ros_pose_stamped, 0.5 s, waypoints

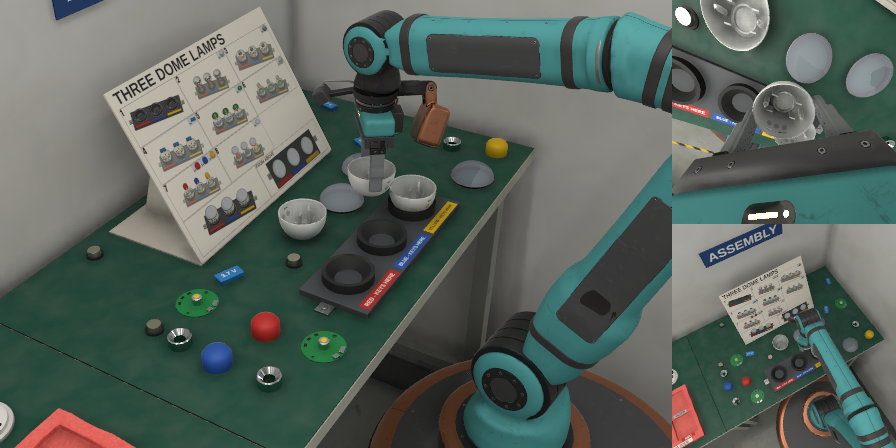R 370 65 895, 2 1 -100, 83 -55 1, 77. Camera -503 890 1612, 63 -54 -57, -65 -76 0
pose: {position: {x: 0.3701, y: 0.0655, z: 0.8952}, orientation: {x: -0.881, y: -0.473, z: -0.012, w: 0.000}}
gripper: {position: 0.0768}

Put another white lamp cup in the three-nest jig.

pose: {position: {x: 0.2975, y: 0.1081, z: 0.8905}, orientation: {x: -0.894, y: -0.448, z: -0.001, w: 0.000}}
gripper: {position: 0.0732}
